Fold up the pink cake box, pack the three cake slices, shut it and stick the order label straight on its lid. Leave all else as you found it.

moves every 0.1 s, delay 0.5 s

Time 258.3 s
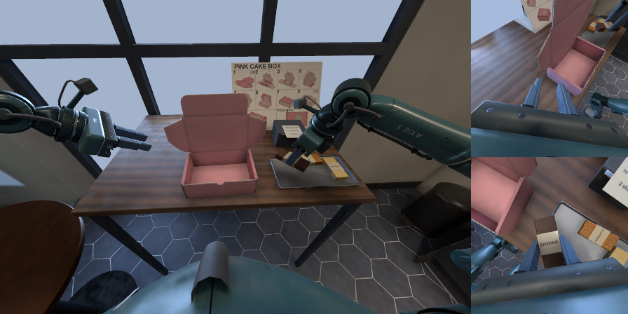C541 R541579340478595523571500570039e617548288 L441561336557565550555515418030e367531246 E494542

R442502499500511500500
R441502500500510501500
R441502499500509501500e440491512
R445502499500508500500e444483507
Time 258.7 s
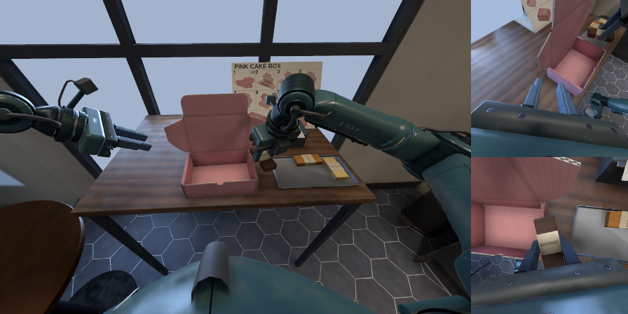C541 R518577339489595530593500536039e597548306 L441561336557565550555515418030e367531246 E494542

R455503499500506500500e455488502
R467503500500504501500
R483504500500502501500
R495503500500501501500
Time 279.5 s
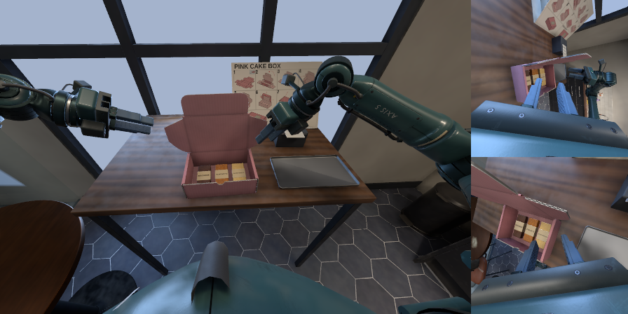C541 R524566347449583523572526564046e610548296 L447549339581546536556421476030e369530252 E494542

R492506529515483518500 L504495506480496488500
R481510519513486515500 L505494508476495486500
R471514508510491511500 L506493510472494484500
R471513501507495507500 L507494509469495483500e507499513
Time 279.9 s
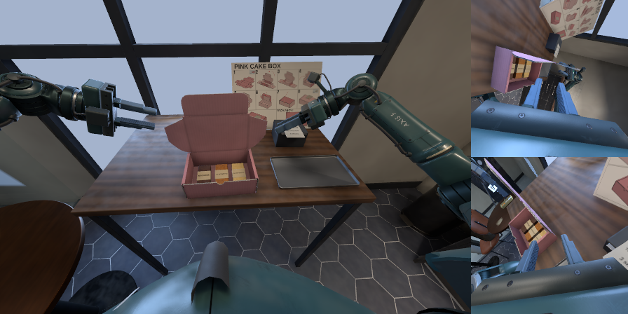C541 R534565361417555510527525593046e610562292 L449546343588538528535408514030e371530258 E494542

R476511498504497504500 L508495509468497484500e509498516
R486506497 L508496508468499486500e509501515
L509498507467500486500e510502516
L509498506467501486500e510502515
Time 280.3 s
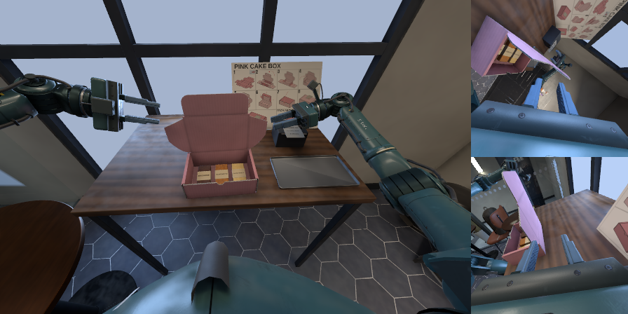C541 R530568373404528495497506600046e593569302 L451544346593529523515413548030e373530263 E494542

L509498506469502487500
L507499505474502490500
L505500504482501493500
L502499501491501496500
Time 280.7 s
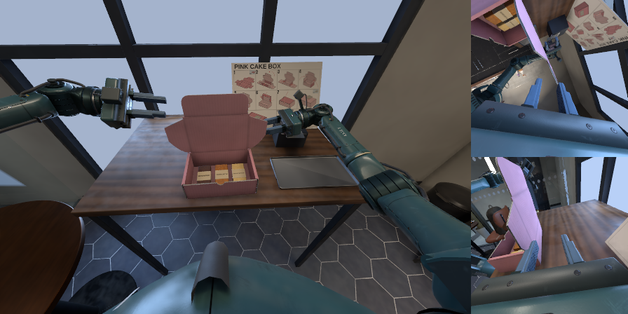C541 R520573373403521491491499600046e586573304 L454542350597515517494445583030e377530269 E494542

L500500500497500499500
hold
hold
R500500498 L509500501502500500494
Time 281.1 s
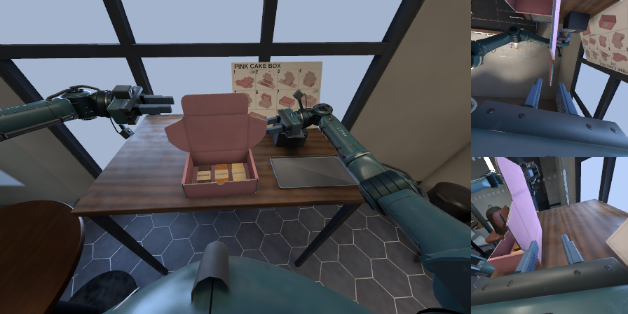C541 R520573372403521491491499600046e586573304 L458541353599503510490490599030e381531276 E494542

R499500496499499500500 L518500503503500500500
R499500495 L521500503503500500500
R498499495 L519500503503499501476
L512500501
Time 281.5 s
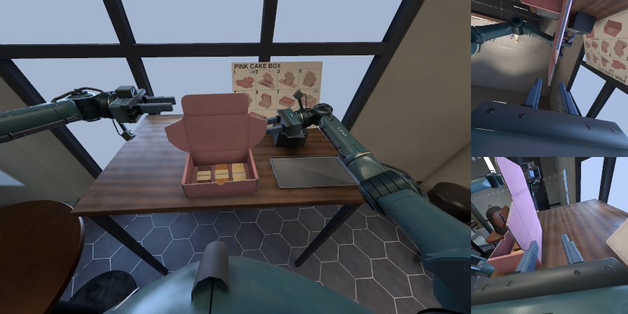C541 R520573372403521491491499600046e586573304 L459541353600500509491499600030e382532276 E494542

hold
hold
R500500498
R500500488
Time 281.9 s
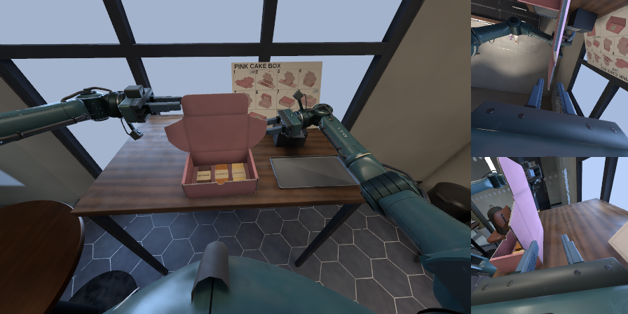C541 R520573371403521490490500600046e587573303 L464541354600500509491496599024e384532279 E494542

R499500477
R495500474
R487500475
R480500480
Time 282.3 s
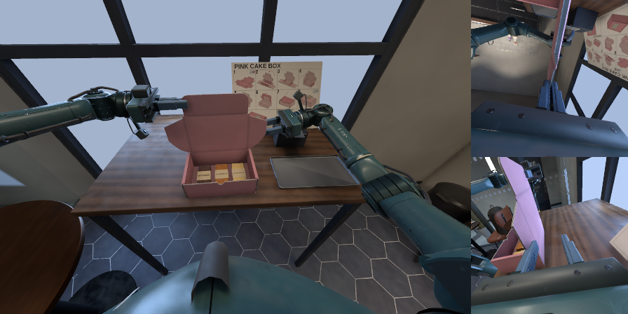C541 R520572370403521490490500600046e587574303 L468541354599500510490494599002e384532280 E494542

R475500486
R474500493
R475500498500500500483
R481500500
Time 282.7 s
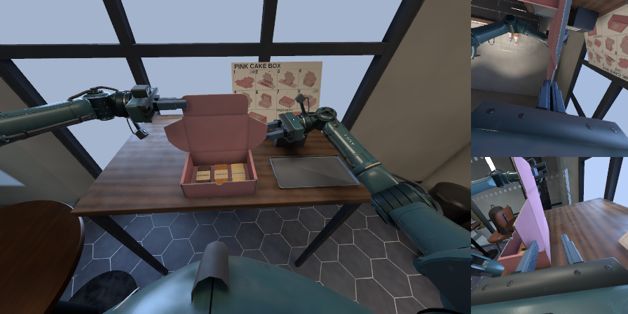C541 R519573363403521491491500600045e593578297 L467541354600500509491495599002e384532280 E494542

R485500500500500501464
R488500502
R490500503500500500500 L502501499503500500500
R494500503 L502502494515500501500
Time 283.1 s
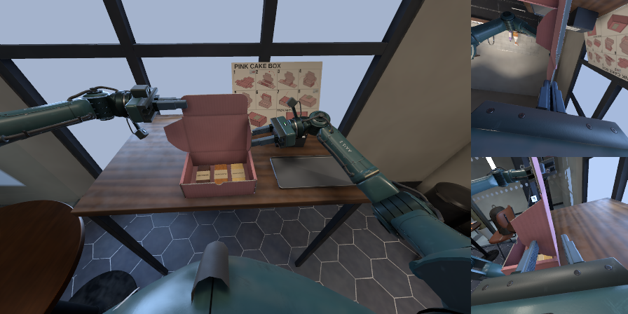C541 R511573356403521490490500600046e592581295 L467541354600500510490495599002e384532280 E494542

R496500501 L502503489530500503500
L503507486541500504500e491511490
L503510486547500505500e491513490
L503513487549500505500e493515489
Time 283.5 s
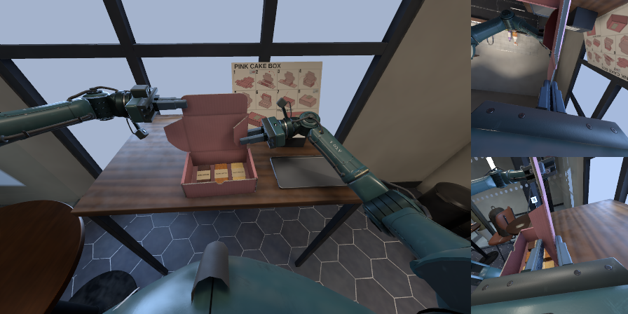C541 R503573356403520490490500599020e589582297 L467541354599500510490494599002e384532280 E494542

L502516488548500505500
L502518491548500505500
L502520494548500505500
L501521498548500506500
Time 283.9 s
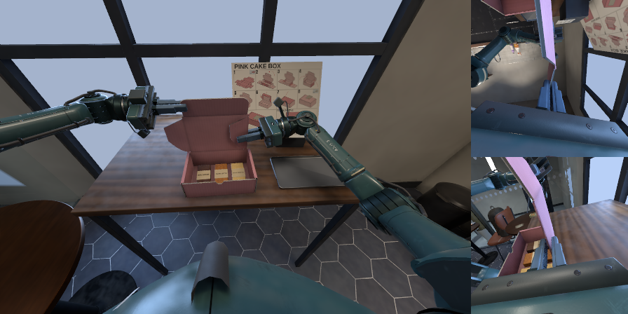C541 R501573357403521490490500599010e587581297 L468542350600500510491457590002e382535277 E494542

L501522501547500506500
L501522504547500506500e505518502
L501521507547500506500e507517504
L500520510547500506500e509518506
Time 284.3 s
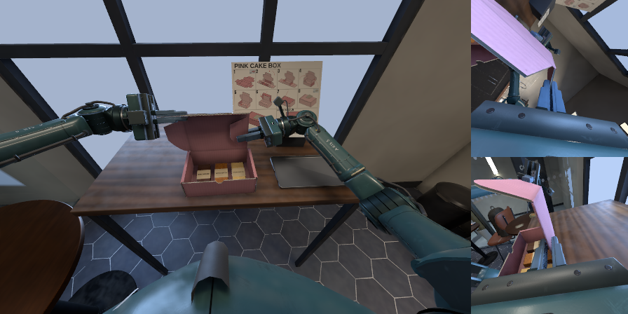C541 R501572357403521490490500599010e587581298 L468546345599499510495411546002e379542273 E494542

L500518512546500506500e510517507
L500516512539500505500
L500513509528500504500
L501508502503499502500
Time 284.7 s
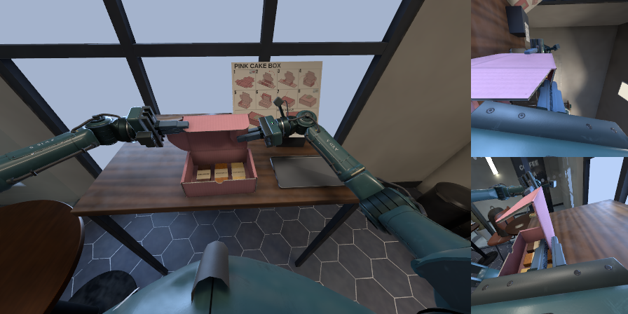C541 R501572357403521490490500599010e587581298 L468554345599499510503406465002e380551272 E494542

L502503495478499499500
L502498490461500497500
L502494488452500496530
L502490490449500496500e490478494
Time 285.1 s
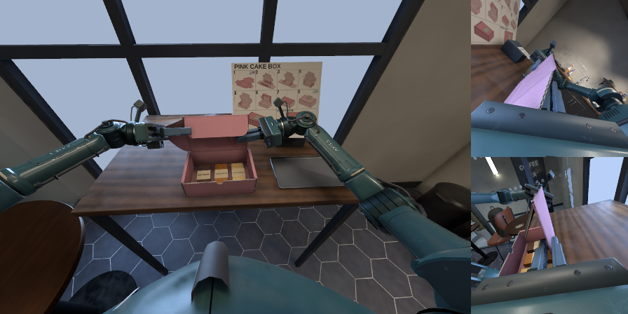C541 R501573357403521490490500599010e587581298 L468559349600499510507444418002e384558275 E494542

L501488492449500496500
L495485495456500496500
L487487497466500497500
L476493497483500499500
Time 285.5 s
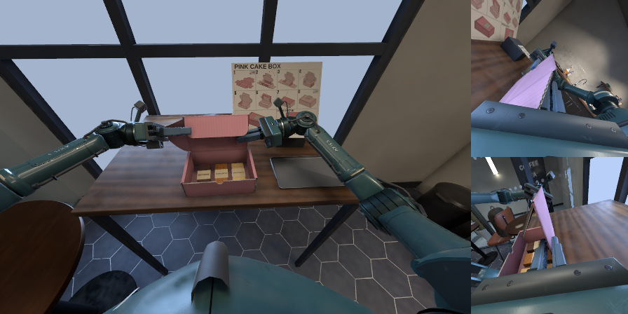C541 R501573357403521490490500599010e587581298 L468559348599499510507432427002e382557274 E494542

L467500496503501502514
L464504496524502505500
L466506497539503509500
L469508498546503510500e495501490
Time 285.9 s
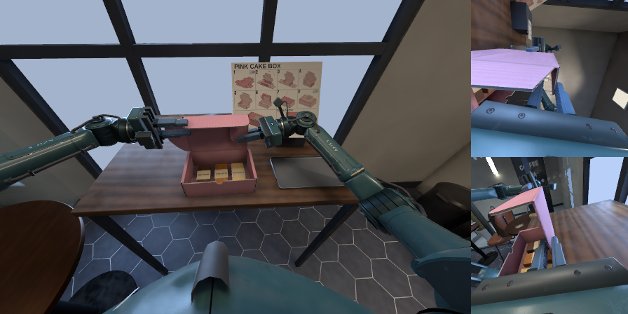C541 R501573357403521490490500599010e587581297 L468554344599500510501401483024e379548271 E494542

L471510501548504510500e497500494
L476514513547505511500
L484519528545506510500
L491524540544506509500
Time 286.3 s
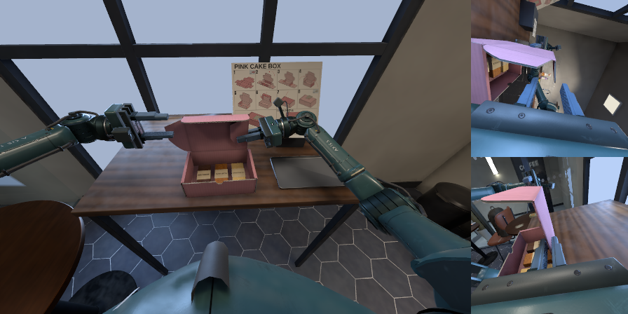C541 R501573357403521490490500599010e587581297 L455552343600502509503401489046e375547266 E494542

L497525543540506509500
L508524533531505508500
L520521520521504505500
L525517509513502503500
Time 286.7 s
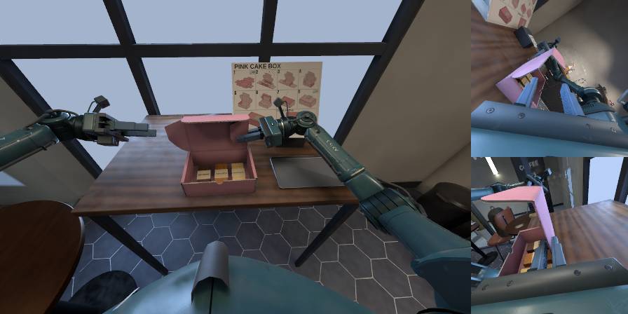C541 R501573357403521490490500599010e587581298 L443556343599510509514427433046e375548265 E494542

L524513503507501502500
L515508500
L506503500
hold
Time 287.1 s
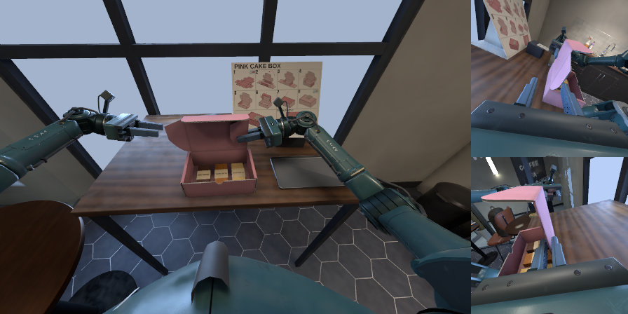C541 R501573357403521490490500599010e587581297 L441567361598519510512487402046e387553280 E494542

hold
L504498489501501500500
L509497479503501500500
L513498476e483499483
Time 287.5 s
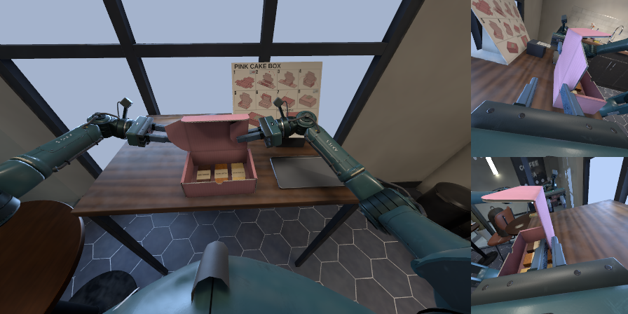C541 R501573357403521490490500599010e587581297 L450573363597521510510500400046e390557283 E494542

L518500479
L524501486500501500500
L527501492
L529501499
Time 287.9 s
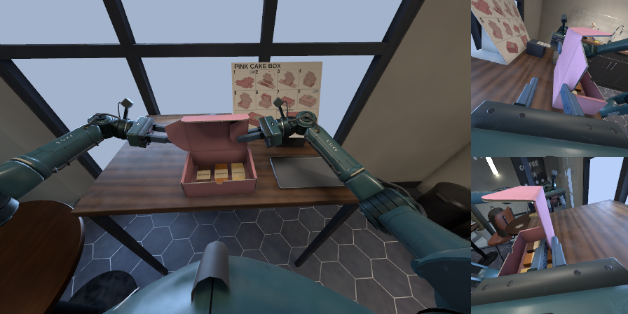C541 R501573357403521490490500599010e587581297 L451573361597521509509501400046e389557281 E494542

L526501504500500500483
L521501505
L516500504500499500465
L512499504
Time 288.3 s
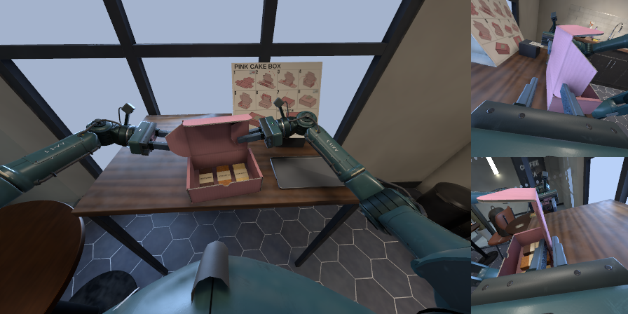C541 R501573357403521490489500599012e587581297 L456572353597521510509503400046e384557275 E494542

L509500505
R500500500501500500500 L507500503501500500500
R500501499505501500500 L504501500505500500500
R499502494517501501500 L502503494517500501500
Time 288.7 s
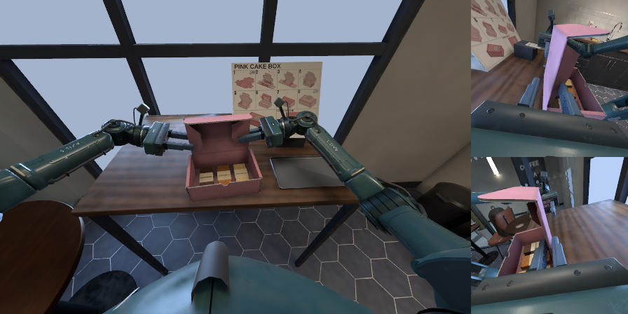C541 R502573357403521490490500599010e587581297 L468573353597521508508503400035e386558278 E494542

R499504489529501503500 L502505488530500503500
R499507487535502503500 L501507485535500504500e487511479
R500509487537502503500 L501510485537500503500e489514479
R500511488537501503500 L502512487536501503500
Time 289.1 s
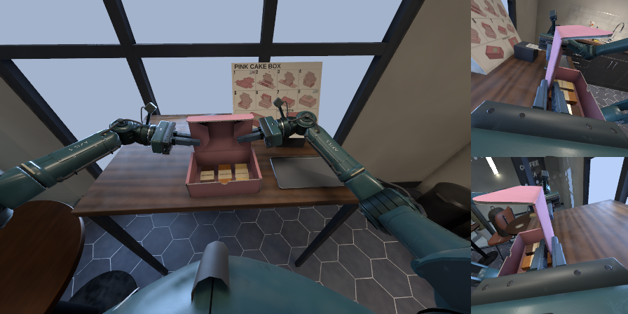C541 R501573357403521490490499599010e587581297 L472572354597521509509503400010e388558280 E494542

R500512490535501502500 L501514489534501503500
R500510494528501502500 L501512493526500503500
R500507497517501502512 L500508497513500502512
R502502501500500500500 L497503500496500500500
